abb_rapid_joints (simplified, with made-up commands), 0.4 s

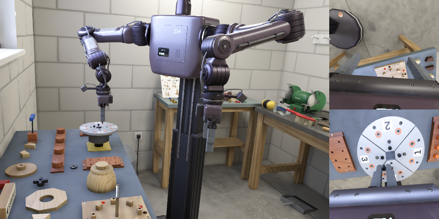R joints 77 71 -106 130 -70 -22 5, 298 -254 156, 0 0 -100, -63 -78 0, 9. L joints 120 68 -133 105 -73 6 66, 439 380 253, 0 0 -100, 84 54 1, 110. Torso joints 914. Base. Camera 1192 745 552, -79 -56 -25, -59 80 7
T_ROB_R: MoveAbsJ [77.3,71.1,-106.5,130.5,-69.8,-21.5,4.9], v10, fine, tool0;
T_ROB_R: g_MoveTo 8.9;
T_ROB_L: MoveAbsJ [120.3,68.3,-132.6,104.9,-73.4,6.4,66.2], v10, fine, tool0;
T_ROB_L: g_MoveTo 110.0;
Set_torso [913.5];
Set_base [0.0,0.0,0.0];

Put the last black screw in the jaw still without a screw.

T_ROB_R: MoveAbsJ [74.8,75.0,-108.2,131.5,-66.3,-24.4,-2.3], v80, fine, tool0;
T_ROB_R: g_MoveTo 0.0;
T_ROB_L: MoveAbsJ [120.1,68.1,-132.6,104.7,-73.3,6.5,66.3], v10, fine, tool0;
Set_base [0.1,0.0,0.0];
